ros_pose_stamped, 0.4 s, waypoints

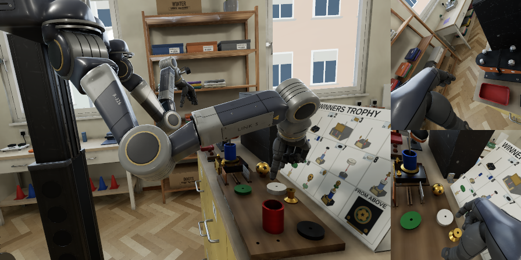R 556 -232 120, -18 17 -97, 68 73 0, 46, tips 15 5 125, 15 89 126, 6 44 74, -10 40 66, -22 39 60. L 375 429 261, 0 0 -100, -72 -69 0, 96, tips 15 12 123, 21 -106 124, 4 -106 125, -13 -107 122, -28 -104 102. Base. Camera 287 -770 361, 9 98 -20, 99 -11 -7
right_pose: {position: {x: 0.5558, y: -0.2321, z: 0.1199}, orientation: {x: -0.362, y: -0.924, z: -0.046, w: 0.114}}
right_gripper: {position: 0.0464}
right_thumb: {thumb_x: 0.0150, thumb_y: 0.0049, thumb_z: 0.1245}
right_index: {index_x: 0.0147, index_y: 0.0886, index_z: 0.1256}
right_middle: {middle_x: 0.0064, middle_y: 0.0439, middle_z: 0.0742}
right_ring: {ring_x: -0.0099, ring_y: 0.0400, ring_z: 0.0662}
right_little: {little_x: -0.0215, little_y: 0.0391, little_z: 0.0595}
left_pose: {position: {x: 0.3748, y: 0.4286, z: 0.2607}, orientation: {x: 0.920, y: -0.392, z: -0.001, w: 0.002}}
left_gripper: {position: 0.0960}
left_thumb: {thumb_x: 0.0150, thumb_y: 0.0120, thumb_z: 0.1231}
left_index: {index_x: 0.0211, index_y: -0.1057, index_z: 0.1242}
left_middle: {middle_x: 0.0040, middle_y: -0.1062, middle_z: 0.1253}
left_ring: {ring_x: -0.0125, ring_y: -0.1069, ring_z: 0.1215}
left_little: {little_x: -0.0281, little_y: -0.1044, little_z: 0.1022}
base: {forward: 0.0000, left: 0.0000, turn_left: 0.000}

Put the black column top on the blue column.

right_pose: {position: {x: 0.5670, y: -0.3453, z: 0.0927}, orientation: {x: -0.439, y: -0.891, z: -0.050, w: 0.103}}
right_gripper: {position: 0.0465}
right_thumb: {thumb_x: 0.0150, thumb_y: 0.0044, thumb_z: 0.1245}
right_index: {index_x: 0.0148, index_y: 0.0888, index_z: 0.1256}
right_middle: {middle_x: 0.0064, middle_y: 0.0439, middle_z: 0.0743}
right_ring: {ring_x: -0.0100, ring_y: 0.0400, ring_z: 0.0658}
right_little: {little_x: -0.0214, little_y: 0.0391, little_z: 0.0596}
left_pose: {position: {x: 0.3748, y: 0.4282, z: 0.2610}, orientation: {x: 0.920, y: -0.392, z: -0.001, w: 0.002}}
base: {forward: -0.0001, left: -0.0001, turn_left: 0.000}
